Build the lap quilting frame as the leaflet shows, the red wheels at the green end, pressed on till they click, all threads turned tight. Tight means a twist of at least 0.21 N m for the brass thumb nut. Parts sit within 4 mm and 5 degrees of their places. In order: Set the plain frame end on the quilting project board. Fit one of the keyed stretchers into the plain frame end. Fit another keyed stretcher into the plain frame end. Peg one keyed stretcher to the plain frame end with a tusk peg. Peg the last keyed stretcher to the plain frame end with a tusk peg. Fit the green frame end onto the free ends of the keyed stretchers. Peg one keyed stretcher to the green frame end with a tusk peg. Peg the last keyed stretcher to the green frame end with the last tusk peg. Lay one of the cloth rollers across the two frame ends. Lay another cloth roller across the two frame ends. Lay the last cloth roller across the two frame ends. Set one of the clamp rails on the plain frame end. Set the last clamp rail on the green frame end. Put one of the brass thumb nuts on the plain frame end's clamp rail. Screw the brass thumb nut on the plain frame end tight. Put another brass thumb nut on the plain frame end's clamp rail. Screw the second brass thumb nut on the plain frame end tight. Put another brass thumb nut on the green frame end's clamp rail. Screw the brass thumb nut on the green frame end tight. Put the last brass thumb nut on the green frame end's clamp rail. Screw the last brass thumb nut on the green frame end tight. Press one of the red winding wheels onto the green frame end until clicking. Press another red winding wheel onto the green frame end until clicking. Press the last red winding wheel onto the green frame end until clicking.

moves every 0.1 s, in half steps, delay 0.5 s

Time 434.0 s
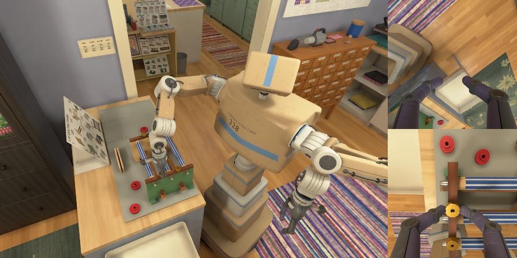C543 R469728414500600500471500596022t500481646i500519646e479640468 L586699340487599489481486403035t500526646i500475647e651627344

R505502511501612502500e513520473
R505502511502614499500e514518472
R505504511502614499500e516514474
R505502511500614500500e516512471
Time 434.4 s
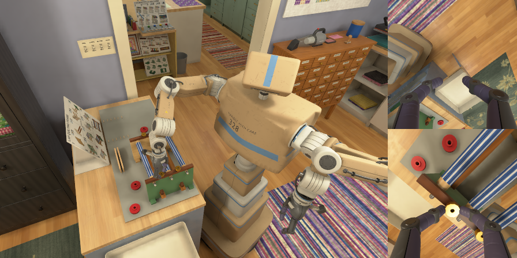C543 R469728414500600501559499581022t500481646i500519646e479641468 L586699341487599489481486403035t500526646i500475647e651627344

R507502510501614502500e514514475
R507502510500614500500e514512475
R507502510502616499500e514516475
R505502511502616499500e513520473
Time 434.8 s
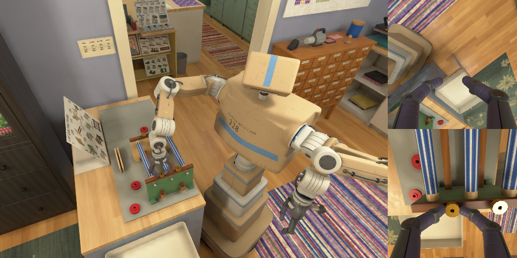C543 R469728414501600500597499523022t500481646i500519646e479641468 L586699341487599489481486403035t500526646i500475647e651627344

R507502510500614500500e513518473
R507502510500614500500e514514475
R507502510500614500500e514514475
R507502510500616500500e514514475
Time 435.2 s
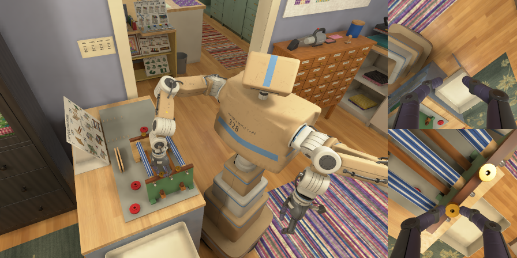C543 R469728414500600500583500445022t500481646i500519646e479641468 L586699341487599489481486403035t500526646i500475647e651627344

R507502510500612500500e514512475
R506502508500614500500e513520473
R506502508500606500500e513518473
R506502508500568500500e514514475
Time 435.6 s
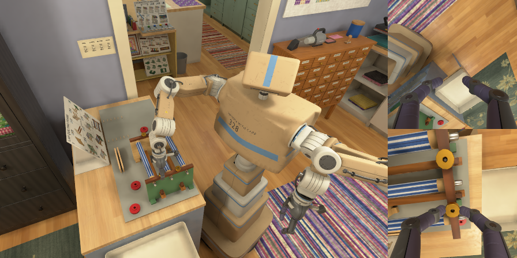C543 R469728414500600501515501401022t500481646i500519646e479641468 L586699341487599489481486403035t500526646i500475647e651627344

hold
hold
hold
R504502509500498497500t500505498i500493498
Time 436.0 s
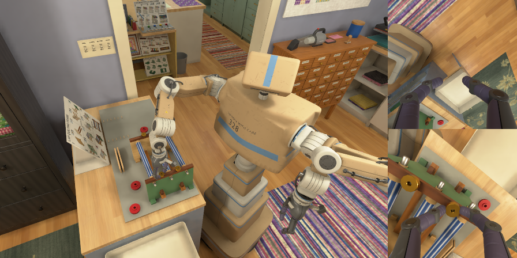C543 R469728414500600501439500421022t500481646i500520646e479641468 L586699341487599489481486403035t500526646i500475647e651627344

R504502509500490497500t500501500i500499500
R506502508500452500500t500498500i500502500
R506502508500412500500t500496500i500504500
R504502509500392500500t500496500i500504500
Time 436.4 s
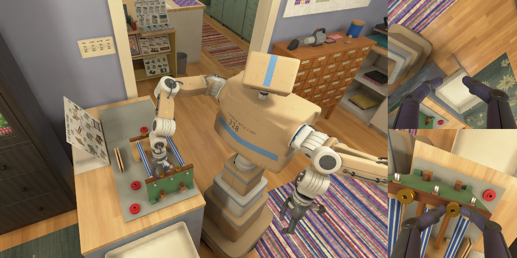C543 R469728414500600501424500435022t500481646i500520646e479641468 L586699341487599489481486403035t500526646i500475647e651627344

R503502510499390498500
R503502510499386498500t500497500i500501500
R503502508500386500500e517508473
R505502506500388500500e514516472
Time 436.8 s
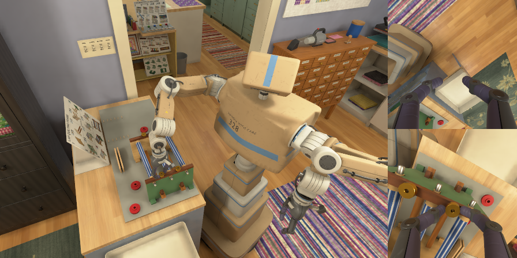C543 R469728414500600501450501414027t500479646i500522646e480640468 L586699341487599489481486403035t500526646i500475647e651627344

R506502508502390499500i500501500e513520473
R504502509502390499500e512518476
R504502509499388498500e510520476
R504502509499390498500e509516479
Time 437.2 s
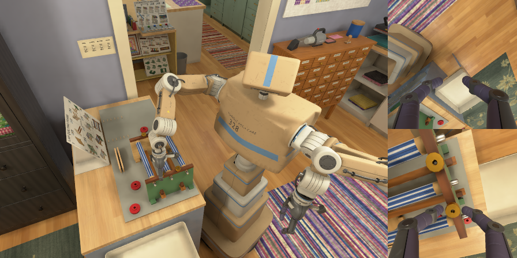C543 R469728414500600500518500402033t500475646i500524646e481637468 L586699341487599489481486403035t500526646i500475647e651627344

R504502509500388500500e513516473
R503502508500388500500e513516473
R503502508500386500500e511520475
R504502509500390500500e510520476
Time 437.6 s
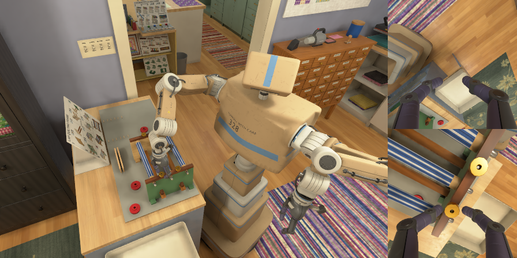C543 R469728414500600501584500446034t500474646i500525646e481637467 L586699341487599489481486403035t500526646i500475647e651627344

R504502509500388500500e511518475
R504502509500386497500e513518473
R503502508500388497500e513520473
R503502508500388500500e511518477
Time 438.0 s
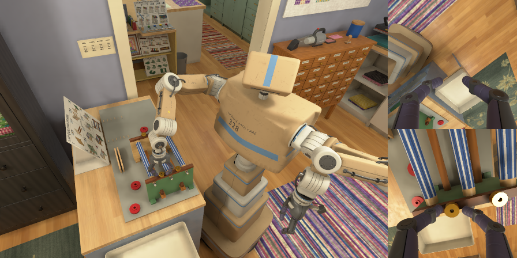C543 R469728414500600500594500534035t500474646i500525646e481636468 L586699341487599489481486403035t500526646i500475647e651627344

R504502509500386500500e509520479
R504502509500388500500e509518479
R503502508499386498500e509518479
R503500508499386498500e510520476
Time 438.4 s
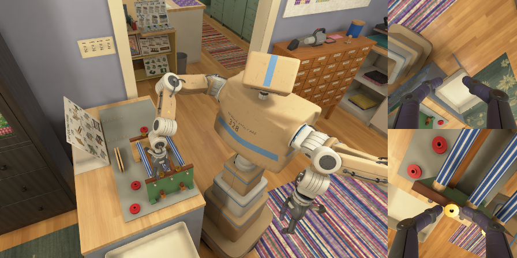C543 R469728414501600501549499587035t500474646i500525646e481636467 L586699341487599489481486403035t500526646i500475647e651627344

R504502509500388500500e511520475
R504502509500388500500e514512475
R503502508500396500500e519506472
R503502508502434499500e516512474
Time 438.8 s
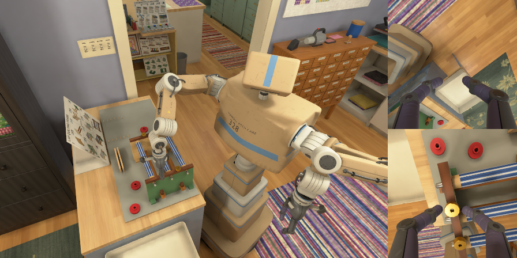C543 R469728414500600500460500592035t500474646i500525646e481636468 L586699341487599489481486403035t500526646i500475647e651627344

R503502508502474499500e512516476
hold
hold
Rt500505500i500496500
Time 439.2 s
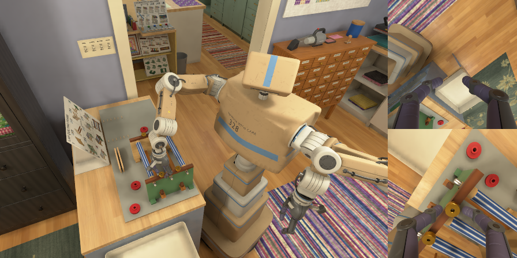C543 R469728414500600500410500544035t500474646i500525646e482636468 L586699341487599489481486403035t500526646i500475647e651627344

hold
Rt500505500i500496500
Rt500505500i500496500
Rt500505500i500496500
Rt500500499i500495500
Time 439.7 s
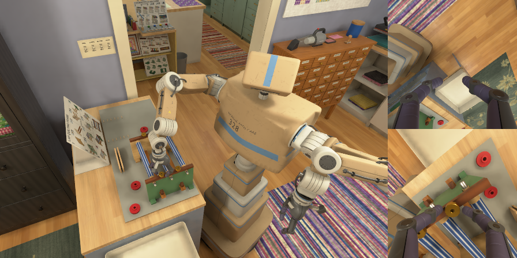C543 R469728414500600501403500525035t500474646i500525646e482635467 L586699341487599489481486403035t500526646i500475647e651627344

Rt500506497i500492497
Rt500512495i500483494
R504502509500508500500t500518493i500477490
R506502508500546500500
R504502509500588500500t500517493
R504502509500610500500i500477490
R504502509500614500500
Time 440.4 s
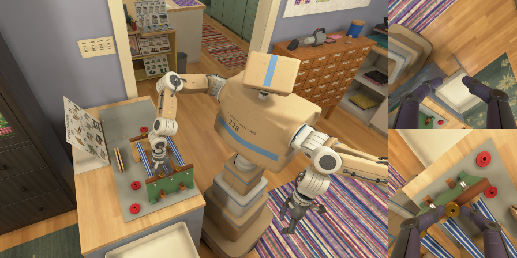C543 R469728414500600501403500525023t500480646i500520646e482635467 L586699341487599489481486403035t500526646i500475647e651627344

R504502509502616499500
R505502511502614499500
R505502511501614502500e511522475
R505502511501614502500e516512474
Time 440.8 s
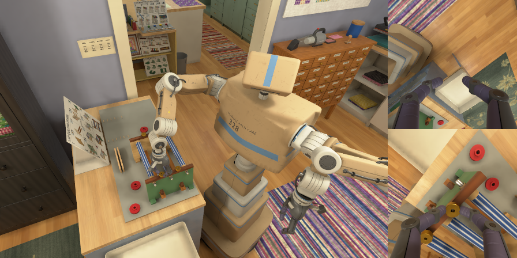C543 R469728414500600500421500562021t500481646i500519646e481638468 L586699341487599489481486403035t500526646i500475647e651627344

R505500511501614502500e517510473
R505502511502614499500e516512474
R505502511502616499500e516512474
R507500510500614500500e514516472
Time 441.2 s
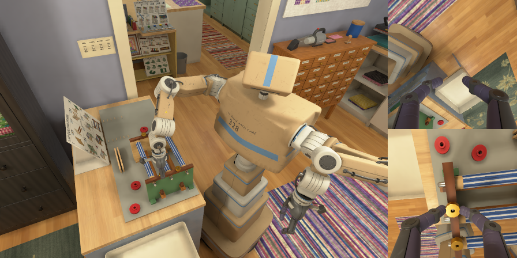C543 R469728414501600500482500598021t500481646i500519646e479642468 L586699341487599489481486403035t500526646i500475647e651627344

R507502510501614502500e514516475
R507502510502610499500e514516475
R507500510502598499500e516512474
R507502510502578499500e514516475
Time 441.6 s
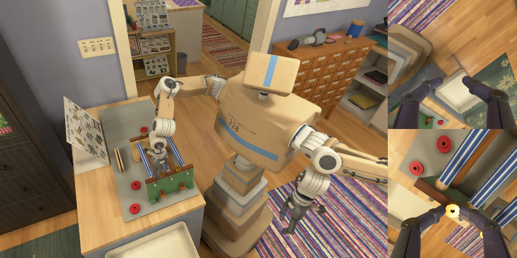C543 R469728414500600500559500581021t500481646i500519646e479641468 L586699340487599489481486403035t500526646i500475647e651627344

R507502510500570500500e514514475
R507502510500568500500e514514475
R507500510500568500500e514512475
R507500510502568499500e514514475
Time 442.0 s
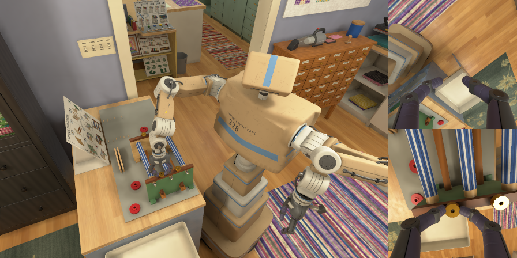C543 R469728414500600500600500503021t500481646i500519646e479641468 L586699341487599489481486403035t500526646i500475647e651627344

R507502510502568499500e514518472
R507502510500570500500e514512475
R507500510500568500500
R506500508500568500500
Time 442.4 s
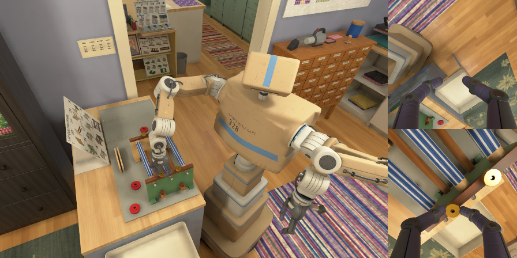C543 R469728414500600500589500454021t500481646i500519646e479641468 L586699341487599489481486403035t500526646i500475647e651627344

R506502508502568499500e516514474
R507502510502568499500e519508472
R507500510500568500500e516510474
R506500508500566500500
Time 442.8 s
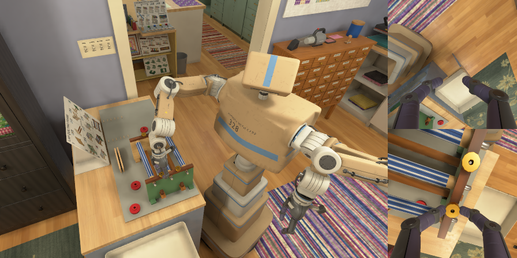C543 R469728414500600500557500418021t500481646i500519646e479641468 L586699341487599489481486403035t500526646i500475647e651627344

R504502509500484500500 L504500505
hold
hold
hold
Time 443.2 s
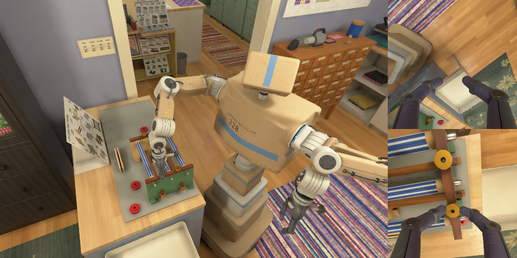C543 R469728414500600501511501401021t500481646i500519646e479641468 L586699341487599489481486403035t500526646i500475647e651627344

L500498507
R504502509502504499500t500521491i500470486
R506504508502514499500t500529485i500460476
R507506510500524500500t500530484i500459475
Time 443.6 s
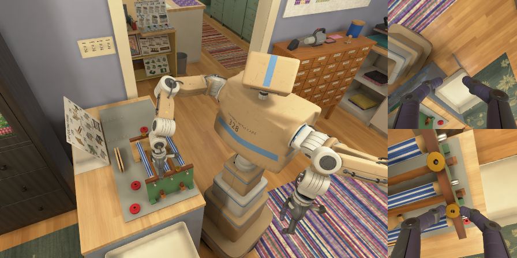C543 R469728414500600501512501401021t500481646i500519646e479641468 L587699340487599489481486403035t500526646i500475647e651628344

R505506511500528500500
R505508511500528500500
R506508508502530499500
R504506509502530499500e517512473
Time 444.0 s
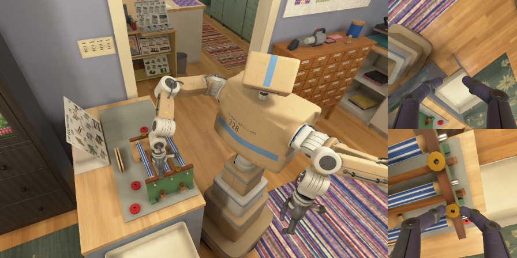C543 R469728414500600501509501400021t500482646i500519646e480641468 L586699340487599489481486403035t500526646i500475647e651628344

R506506508500530500500e516510474
R504506509500526500500
R504506509500518500500
hold
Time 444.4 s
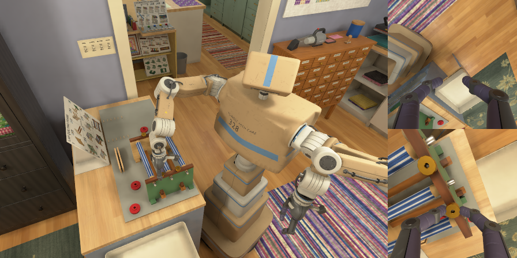C543 R469729414500600500490500400020t500482645i500519646e479642468 L587699340487599489481486403035t500526646i500475647e651628344

hold
R504502509500500500500
hold
hold
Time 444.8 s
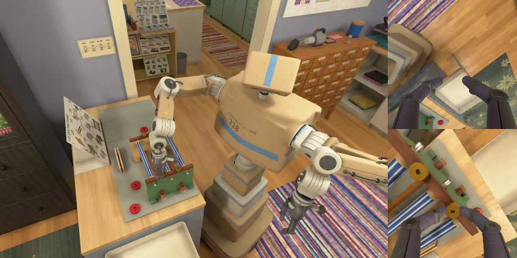C543 R469729414500600500472500404020t500482645i500519646e479642468 L586699340487599489481486403035t500526646i500475647e651627344

hold
hold
Rt500516494i500477491 Lt500512500i500488500
Rt500499500i500499500 Lt500515500i500484500
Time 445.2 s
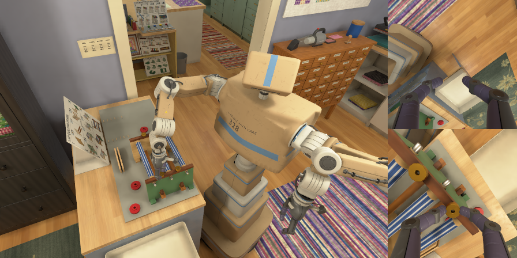C543 R469729414500600500472500404020t500482645i500519646e479642468 L586699340487599489481486403035t500526646i500475647e651627344

Rt500498500i500502500
Rt500496500i500504500
Rt500492500i500508500
Rt500490500i500509500 Lt500501500
Rt500493500i500506500
Rt500497500
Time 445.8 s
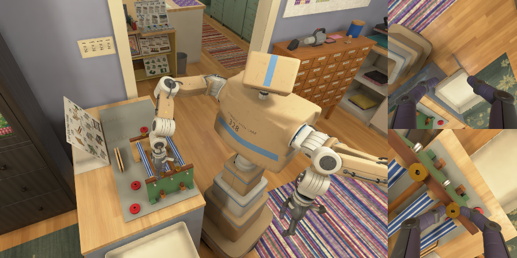C543 R469728414500600500472500404023t500480646i500520646e479642468 L587699340487599489481486403057t500537646i500464647e651627344

R506490508502502499500 L502508496499504498500
R506470508e524488472 L502526476496514495500e468494493
R505452524500498500500e516468495 L505540452496526491500
R504444554497490502500 L506544429493536487500
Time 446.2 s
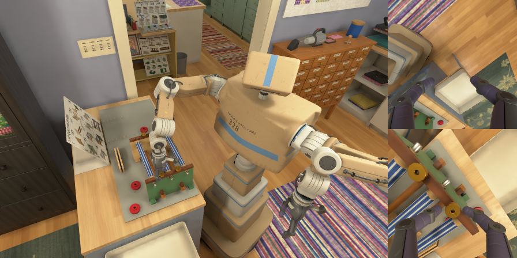C543 R469729414500600500471500404042t500470646i500529646e479642468 L586699340487599489481486403065t500541646i500459647e651627344

R504448584496482505500 L506542419492540486500
R502456605496476505500e480458581 L506534419491540484500
R503460616497472507500e485458595 L506526434492536486500
R506460621497470507500e488470603 L506518451493528490500
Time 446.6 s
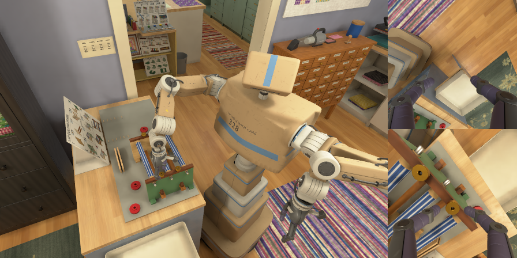C543 R469723415500600500471500404043t500470646i500529646e480637470 L587704334490599488471486405065t500541646i500459647e650628343

R505460622497470507500e492484605 L506512471495516496500
R502462619497472507500e499492604 L503504490497506500500
R504462618499472508500e506498604 L503500500
R504464611499472508500e519496595
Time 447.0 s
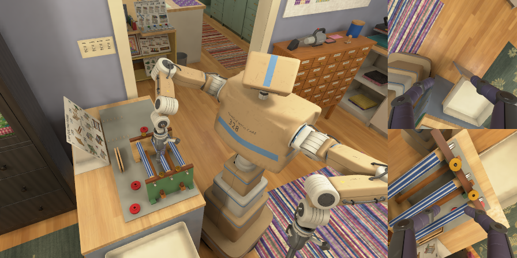C543 R469713431496600496485496401043t500470646i500529646e475629485 L588711319496599487447487416065t500541646i500459647e645630341

R505468595499476506500e521500576
R504476571501482504500
R504486544501490502500
hold
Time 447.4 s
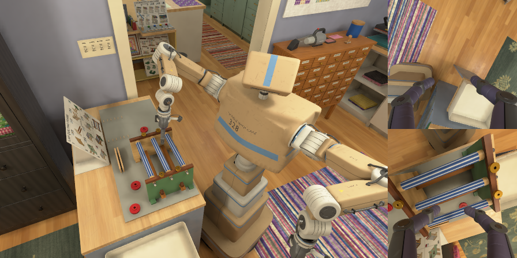C543 R468705455491599491506492401043t500470646i500529646e474623513 L588714313498599485438487422065t500541646i500459647e643631340

hold
hold
hold
B500499498
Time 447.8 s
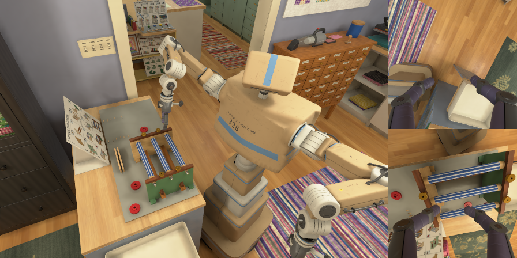C543 R469699472487598488522491403043t500470646i500529646e478624535 L588713313498599485438487422065t500541646i500459647e643631340

B500497491
B500493480
R502500506500500500500 B500489470
B500486460
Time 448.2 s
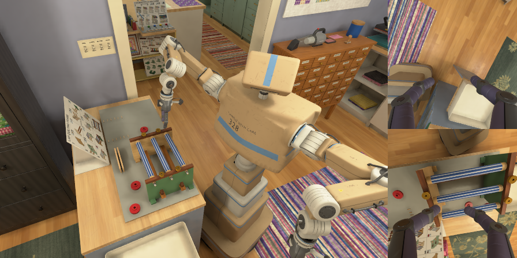C543 R468699473488599489523492403043t500470646i500529646e479625537 L588713313498599485438487422065t500541646i500459647e643631340

B500482450
B500479441
B500477435
B500475429
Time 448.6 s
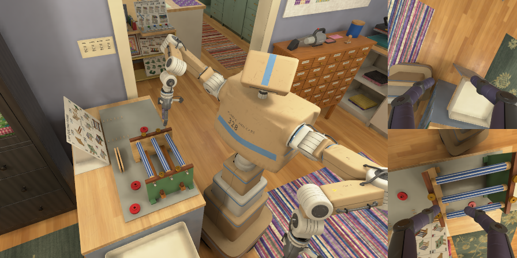C543 R468699481487599490518492402043t500470646i500529646e481625545 L579714315497599485434487426065t500541646i500459647e634631339

B499472422
B499471420
R505500504 B499471419
B499471418
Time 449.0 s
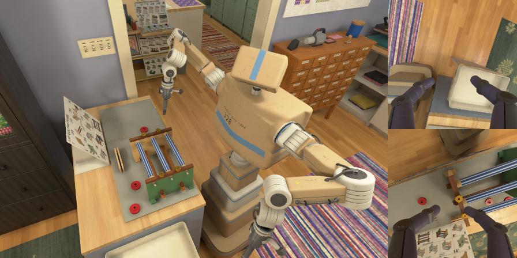C543 R467699503485599492504492400043t500470646i500529646e488625561 L554713323495599486425487435065t500541646i500459647e616631339

B499471418
B499471420
B499473424
B500475430
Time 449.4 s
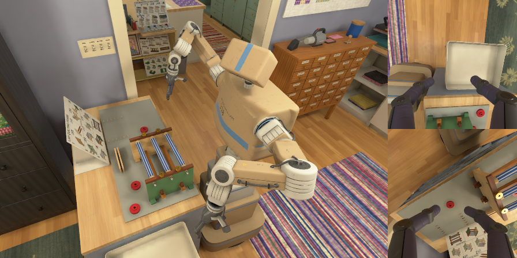C543 R472699538484599495481492402043t500470646i500529646e506625589 L516713344492599487412487454065t500541646i500459647e581631344

L506500498500500500500 B500477435
B500479442
B499483451
B500486461
